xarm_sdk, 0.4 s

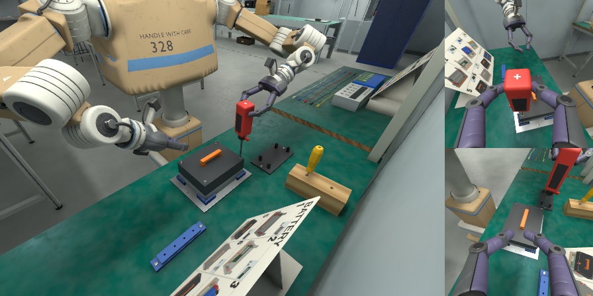R 348 -203 243, -19 75 -64, 97 25 0, 15, tips 0 -16 146, 0 16 146. L 408 11 291, -14 -87 -47, -99 17 -1, 35, tips 0 25 145, 0 -26 146. Base. Camera 738 -422 578, -55 55 -63, 70 71 2
right.set_servo_cartesian([348.2, -202.6, 242.7, 179.8, -50.3, 104.6])
right.set_gripper_position(104)
right.move_thumb(0.0, -16.3, 146.1)
right.move_index(0.0, 15.8, 146.5)
left.set_servo_cartesian([407.9, 11.3, 291.4, -178.8, -61.9, -100.6])
left.set_gripper_position(235)
left.move_thumb(0.0, 25.5, 145.3)
left.move_index(0.0, -26.0, 146.1)
base.move(0.0, 0.0, 0.0)

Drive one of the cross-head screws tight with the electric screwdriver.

right.set_servo_cartesian([348.1, -202.7, 242.7, 179.9, -50.3, 104.6])
right.move_index(0.0, 15.4, 146.4)
left.set_servo_cartesian([407.3, 11.6, 286.9, -179.0, -61.6, -100.4])
left.set_gripper_position(138)
left.move_thumb(0.0, -4.2, 132.4)
left.move_index(0.0, 16.8, 123.2)
